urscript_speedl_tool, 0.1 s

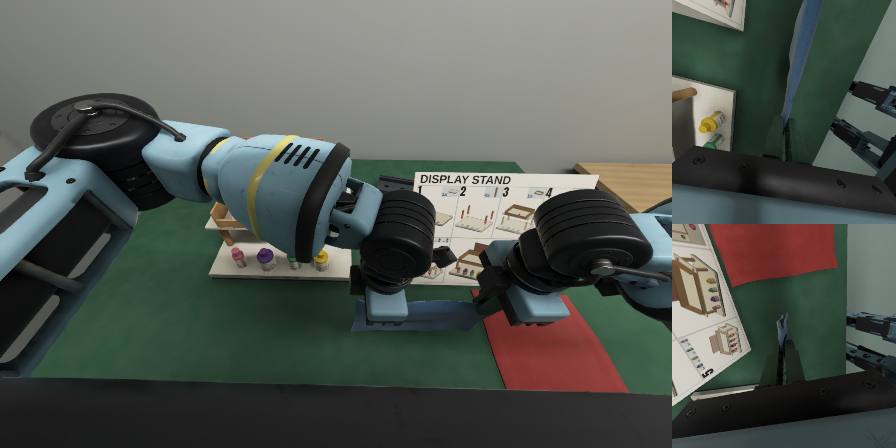R 259 389 159, 0 100 4, -1 4 -100, 6. L 65 389 161, 0 100 5, -1 5 -100, 6. Base. Camera 1371, 0 74 67, 100 0 0

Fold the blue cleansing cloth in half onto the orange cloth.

speedl(in_tool([-0.108, -0.059, -0.080, 0.20, 0.00, 0.00]), a=5) # right
rq_move(239) # right
speedl(in_tool([-0.111, -0.053, -0.080, 0.20, 0.03, 0.00]), a=5) # left
rq_move(238) # left
set_base([0.000, 0.000, 0.00])
